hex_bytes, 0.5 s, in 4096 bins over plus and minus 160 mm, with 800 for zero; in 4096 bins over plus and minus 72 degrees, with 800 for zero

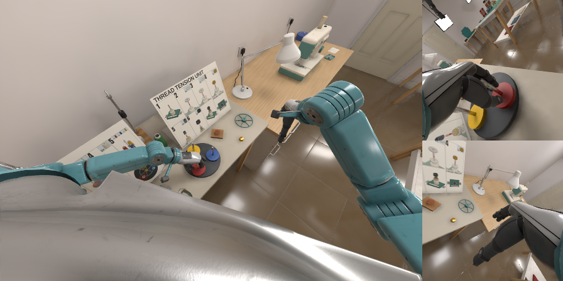R 247 388 308, 0 100 0, 30 0 95, 96, tips 15 -12 123, 21 106 124, 4 106 125. L -69 626 253, 11 99 4, -95 12 -30, 22, tips 15 -28 125, 24 -65 126, 7 -66 125. Base. Head 17 58. Camera 1531, 0 84 54, 100 0 0

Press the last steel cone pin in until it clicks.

80080080080080080000080080080080080080080080080080C6E04E17B47FA80090E800872800802783800801799801800800800800800
